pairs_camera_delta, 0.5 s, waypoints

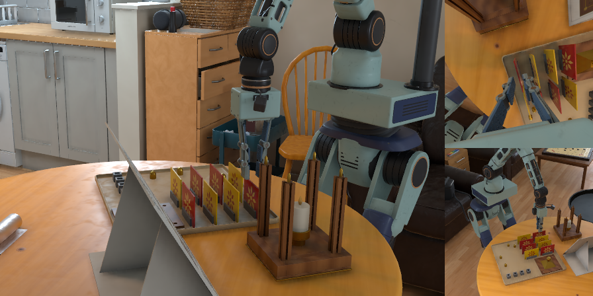R 69 47 1318, -2 96 28, -95 7 -31, 22. Base. Camera 535, 2 -96 -29

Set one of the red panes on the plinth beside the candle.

position x=-1 y=+33 z=+10 rotation rx=+0.0 ry=+0.0 rz=+0.1 | base forward=+0 left=+0 turn_left=+0.0
